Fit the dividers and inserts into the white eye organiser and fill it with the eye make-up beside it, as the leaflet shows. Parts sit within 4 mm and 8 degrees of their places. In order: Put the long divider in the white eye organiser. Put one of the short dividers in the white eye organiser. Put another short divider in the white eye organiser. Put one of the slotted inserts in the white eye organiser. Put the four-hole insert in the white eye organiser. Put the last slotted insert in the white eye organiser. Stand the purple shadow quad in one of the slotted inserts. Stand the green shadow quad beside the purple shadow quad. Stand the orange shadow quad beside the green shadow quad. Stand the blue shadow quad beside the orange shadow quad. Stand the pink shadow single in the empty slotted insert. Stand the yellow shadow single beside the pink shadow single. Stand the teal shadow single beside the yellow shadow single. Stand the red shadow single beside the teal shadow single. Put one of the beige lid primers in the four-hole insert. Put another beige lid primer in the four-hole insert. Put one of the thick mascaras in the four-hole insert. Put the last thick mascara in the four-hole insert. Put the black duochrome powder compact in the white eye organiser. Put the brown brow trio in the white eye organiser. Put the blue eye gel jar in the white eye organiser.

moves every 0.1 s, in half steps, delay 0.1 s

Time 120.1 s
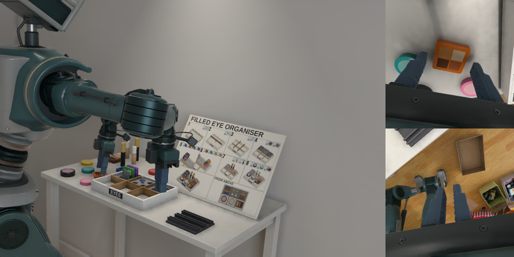C514 R481618537499600500552501415013e476549463 L415649659480598493538502408069e367557689

L506494500480500547500
L504500500488500533500
L504502500493500520500
L500504500497500510500
L500502500
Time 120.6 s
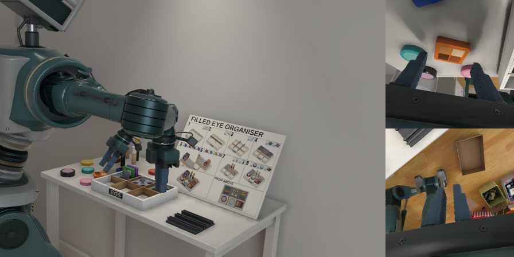C514 R481618538499600500552501415013e476549463 L416647659448583479538501408069e384561684

hold
L500500500500500500500
hold
L500506500
L498514501
L498522501
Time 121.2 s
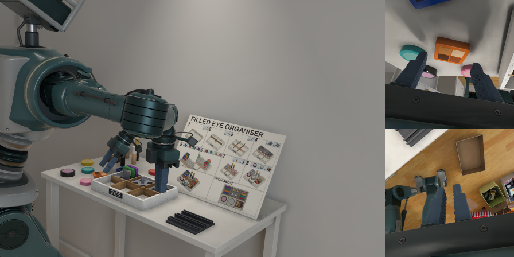C514 R481618538499600500552501415013e476549463 L416648659446582479538501408069e385562683

L498528501
L500524500
L500516500500500500479
L500508500
hold
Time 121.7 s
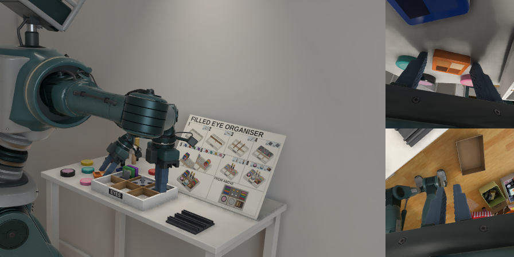C514 R481618538499600500552501415013e476549463 L416654659446581478538501408059e386565682

hold
hold
L502492499501498497500
L504482498502498495500
L509470494506496487500
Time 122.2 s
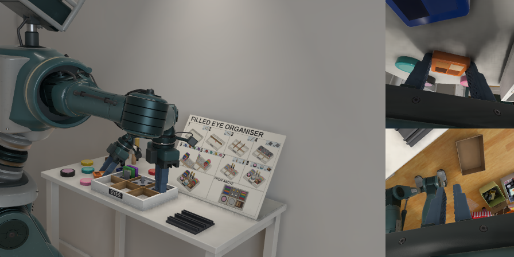C514 R481619538499600500552501415013e476549463 L416653659447582479539501408053e385564683

L514458488510492477500
L520446481516486465500e455444523
L525440477521484457500e448442521
L528442473526482453500
L530448473528482452500
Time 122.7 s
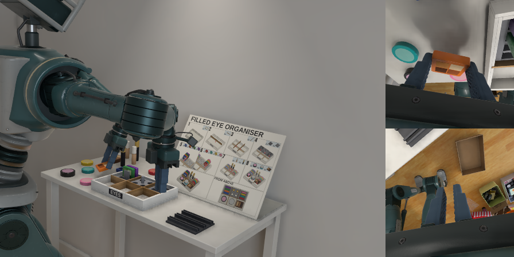C514 R481619538499600500552501415013e476550463 L421642656471595487547502412053e375554687

L530456473528482452500
L530462473531482453500
L528470473533480454500
L531476475534480456500
L533482474537482457500
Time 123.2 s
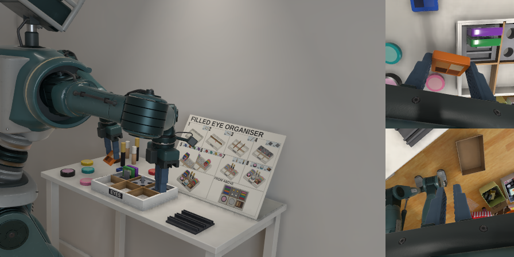C514 R481618537499600500552501415013e476549463 L429630649514598515562503422053e371548688

L533488476538482456500
L531496475541482457500e604546458
L530502477538482461500e608552441
L528514478536484466500
L521528483528488473500e578554436
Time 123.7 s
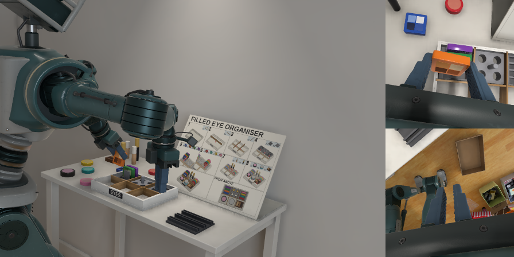C514 R481618538499600500552501415013e476550463 L437628642543574552575503434053e394558680

L513540488518492482500e559538444
L506542493511496489500e536528462
L501536497505498496500
L500524500
L500512500
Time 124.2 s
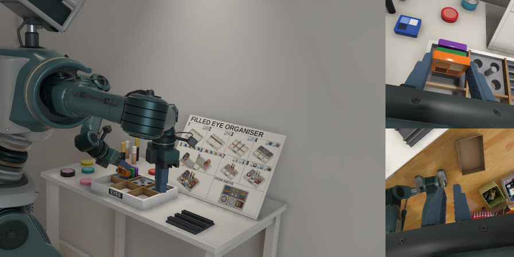C514 R481619538499600500552501415013e476550463 L441637639549557566580502440053e407569668

hold
hold
hold
L501500502
L503502503501500497500
L506502504
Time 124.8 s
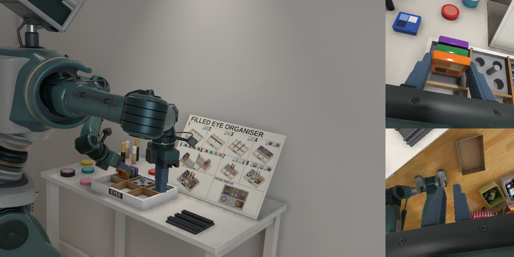C514 R481618538499600500552501415013e476550463 L441638639549557566580502440053e407569668

L506504504
L505504502499500498500
L503508501
L500510500
L500510500
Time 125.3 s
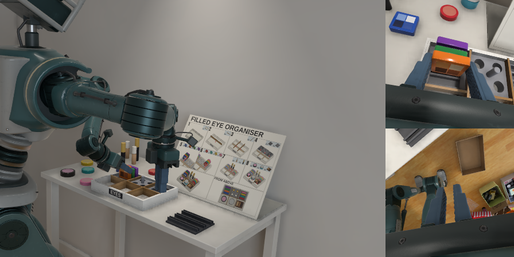C514 R481618538499600500552501415013e476550463 L442640640550556566580500440053e407570667

L500510500
L500510500
L500510500
L500510500
L500508500
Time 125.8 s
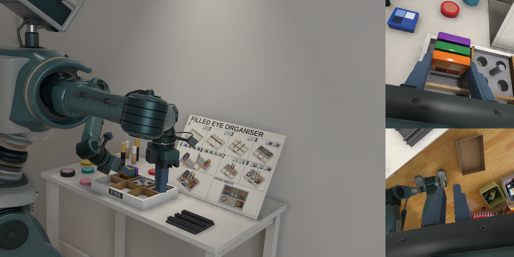C514 R481618538499600500552501415013e476550463 L442643640550556566580500440053e407572667

hold
hold
L500502500500500500510
L500502500500500500505
L500502500
hold
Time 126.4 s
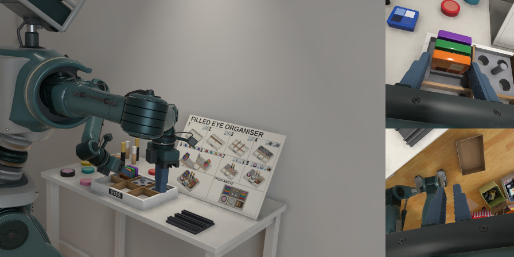C514 R481619538499600500552501415013e476550463 L442643640550556566580501440058e407572667

hold
hold
L500490500
L500478500
L500460500
L499444503498500501500e498458516
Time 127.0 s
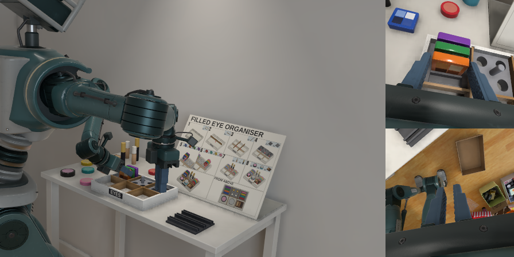C514 R481618538499600500552501415013e476550463 L442641640550556566580500440058e407571667

L498438516492500507500
L497444529484500515511
L492466551473498524500
L490490567463498530500
L489514580454500536500
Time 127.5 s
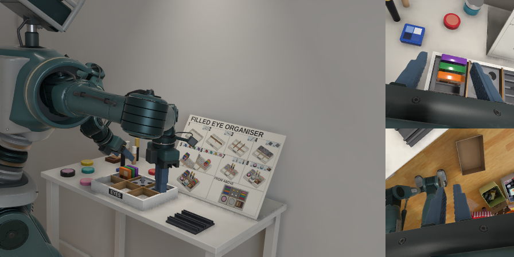C514 R481619537499600500552501415013e476550463 L441628646543569559580502440069e398556677

L486534583452500537500e388462543
L487552585450498537500
L489564580452500537500
L493566572457500533500
L492562559465500525500
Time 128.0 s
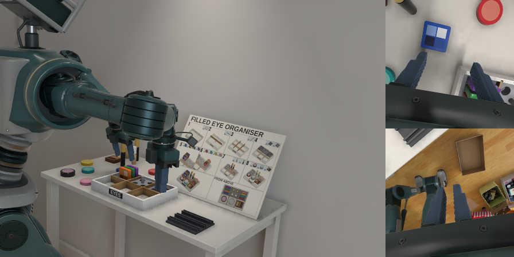C514 R481618537499600500552501415013e476550463 L437638668514597521580502440069e372549688

L493546542475500519500
L496528521485500510500
L497514510493500505500
hold
hold
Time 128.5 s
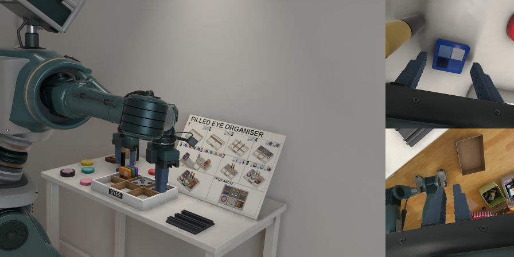C514 R481618538499600500552501415013e476550463 L435649678499600500581501441069e373554688

hold
L500506500
L500514500
L500522500
L500526500
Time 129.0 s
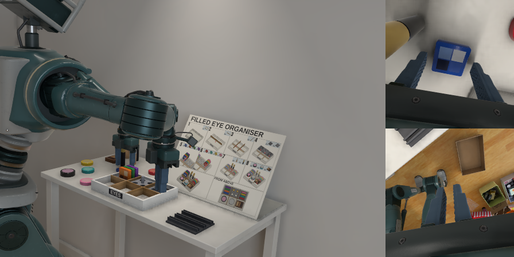C514 R481618538499600500552501415013e476550463 L435652678499600501580501441069e374556687

L500524500
L500516500
L500508500
hold
hold
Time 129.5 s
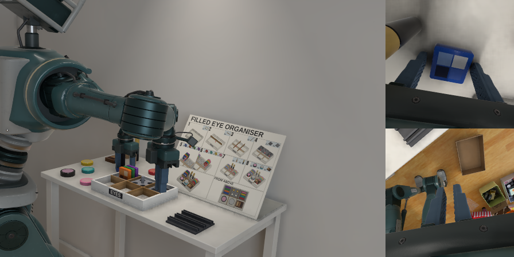C514 R481618537499600500552501415013e476550463 L435655678499600501580501441069e375558687

L500500500500502500479
hold
hold
hold
hold
